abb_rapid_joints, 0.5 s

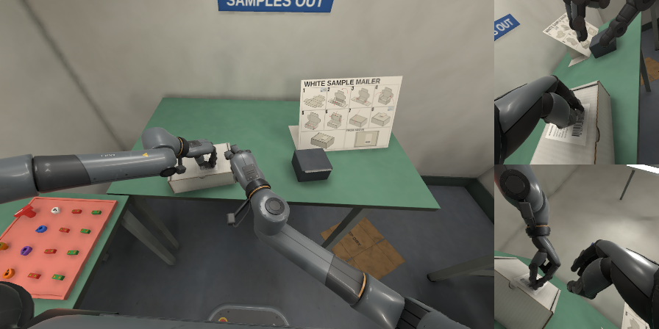R joints 10 24 -53 108 -60 -32 82, 520 70 185, 70 35 -63, 56 27 78, 20, tips 17 28 124, 25 65 124, 6 65 124, -13 40 67. L joints 55 72 -80 110 61 -20 17, 584 163 95, 11 -10 -99, -69 71 -15, 0, tips 16 -43 122, 24 -52 125, 6 -49 124, -14 -43 57. Torso joints 676. Base. Head 3 50. Camera 125 5 647, 64 3 -76, 5 -100 0
T_ROB_R: MoveAbsJ [9.5,24.3,-53.1,107.9,-59.8,-32.0,81.8], vmax, fine, tool0;
T_ROB_R: g_MoveTo 19.7;
T_ROB_R: Set_thumb [17.3,28.5,123.8];
T_ROB_R: Set_index [25.1,64.6,124.4];
T_ROB_R: Set_middle [5.6,64.7,124.2];
T_ROB_R: Set_ring [-13.1,40.0,66.6];
T_ROB_L: MoveAbsJ [54.7,71.8,-80.5,109.5,60.9,-19.9,17.5], vmax, fine, tool0;
T_ROB_L: g_MoveTo 0.0;
T_ROB_L: Set_thumb [16.4,-43.1,122.0];
T_ROB_L: Set_index [23.9,-51.9,124.8];
T_ROB_L: Set_middle [5.6,-49.2,123.7];
T_ROB_L: Set_ring [-13.6,-43.2,56.6];
Set_torso [676.3];
Set_base [0.0,0.0,0.0];
Set_head [2.9,49.9];

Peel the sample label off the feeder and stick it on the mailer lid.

T_ROB_R: MoveAbsJ [9.7,24.2,-53.2,107.7,-59.6,-32.1,81.7], vmax, fine, tool0;
T_ROB_R: g_MoveTo 19.8;
T_ROB_R: Set_thumb [17.2,27.9,123.9];
T_ROB_R: Set_index [25.4,64.2,124.4];
T_ROB_R: Set_middle [5.6,64.3,124.3];
T_ROB_R: Set_ring [-13.2,40.0,66.1];
T_ROB_L: MoveAbsJ [63.0,63.5,-82.2,91.9,90.9,-21.7,-9.2], vmax, fine, tool0;
T_ROB_L: Set_thumb [18.3,-52.1,119.0];
T_ROB_L: Set_index [23.0,-44.5,121.8];
T_ROB_L: Set_middle [5.6,-45.5,121.4];
T_ROB_L: Set_ring [-13.6,-43.2,55.6];
Set_base [0.1,0.0,0.0];
